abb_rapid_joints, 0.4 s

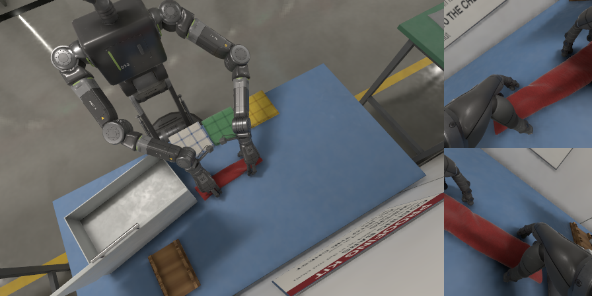R joints 59 -2 -70 45 31 -50 52, 624 54 865, 0 13 -99, 100 8 1, 92, tips 15 -7 124, 24 100 126, 6 100 125, -10 40 66, -21 39 59. L joints 58 37 -74 68 50 -42 42, 615 235 866, 0 -14 -99, -100 0 0, 92, tips 15 7 124, 24 -100 126, 6 -100 125, -10 -40 66, -22 -39 59. Torso joints 391. Base. Camera 935 14 2019, -36 13 -92, 48 87 -6
T_ROB_R: MoveAbsJ [59.3,-2.0,-69.9,45.0,30.7,-50.0,52.1], vmax, fine, tool0;
T_ROB_R: g_MoveTo 91.8;
T_ROB_R: Set_thumb [14.9,-6.7,124.2];
T_ROB_R: Set_index [23.9,100.1,125.6];
T_ROB_R: Set_middle [6.1,100.3,124.9];
T_ROB_R: Set_ring [-9.6,40.4,66.0];
T_ROB_R: Set_little [-21.2,38.8,59.2];
T_ROB_L: MoveAbsJ [58.4,37.2,-74.4,68.3,50.3,-42.1,42.2], vmax, fine, tool0;
T_ROB_L: g_MoveTo 92.1;
T_ROB_L: Set_thumb [15.0,7.1,124.4];
T_ROB_L: Set_index [24.2,-100.1,125.5];
T_ROB_L: Set_middle [6.4,-99.9,125.2];
T_ROB_L: Set_ring [-10.2,-39.9,65.8];
T_ROB_L: Set_little [-21.5,-38.9,59.3];
Set_torso [390.7];
Set_base [0.0,0.0,0.0];

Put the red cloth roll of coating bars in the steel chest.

T_ROB_R: MoveAbsJ [59.3,-2.1,-69.9,44.8,30.9,-50.0,51.9], vmax, fine, tool0;
T_ROB_R: g_MoveTo 79.9;
T_ROB_R: Set_thumb [14.9,-0.7,124.2];
T_ROB_R: Set_index [23.9,94.7,125.7];
T_ROB_R: Set_middle [6.3,94.3,124.9];
T_ROB_R: Set_ring [-9.6,40.4,66.1];
T_ROB_R: Set_little [-21.0,38.8,59.3];
T_ROB_L: MoveAbsJ [58.4,37.2,-74.5,68.0,50.5,-42.2,42.0], vmax, fine, tool0;
T_ROB_L: g_MoveTo 81.5;
T_ROB_L: Set_thumb [15.0,2.1,124.4];
T_ROB_L: Set_index [24.2,-95.0,125.5];
T_ROB_L: Set_middle [6.5,-95.0,125.2];
T_ROB_L: Set_ring [-10.2,-39.8,65.8];
T_ROB_L: Set_little [-20.9,-38.9,58.9];
Set_base [-0.1,0.0,0.0];
